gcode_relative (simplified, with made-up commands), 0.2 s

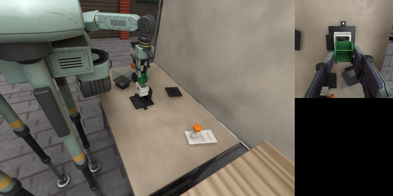R 499 113 223, 0 0 -100, -100 -1 0, 39. Base. Camera 187 -481 608, 40 65 -65, 89 -44 10

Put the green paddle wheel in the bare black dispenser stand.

G91 G1 X4.1 Y-2.6 Z-8.2 A0.0 B0.0 C0.0 S31.8
